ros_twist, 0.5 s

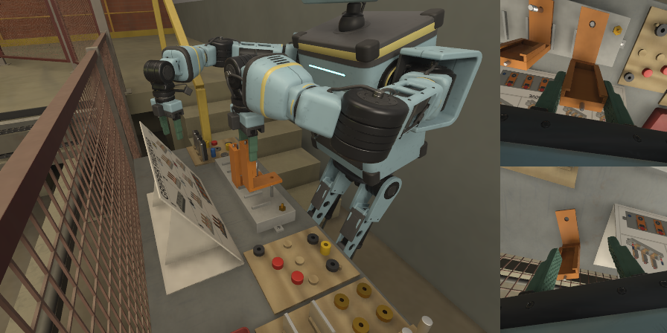R 587 -226 169, -1 0 -100, -47 88 1, 66. L 429 89 208, -1 0 -100, 0 100 0, 50. Base. Camera 660 674 546, -32 -79 -52, -92 39 -4

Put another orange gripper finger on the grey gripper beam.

right_twist: {linear: {x: 0.000, y: 0.000, z: 0.000}, angular: {x: 0.00, y: 0.00, z: 0.00}}
right_gripper: {position: 0.066}
left_twist: {linear: {x: 0.000, y: 0.000, z: -0.033}, angular: {x: 0.00, y: 0.00, z: 0.00}}
left_gripper: {position: 0.040}
cmd_vel: {linear: {x: 0.000, y: 0.000}, angular: {z: 0.000}}
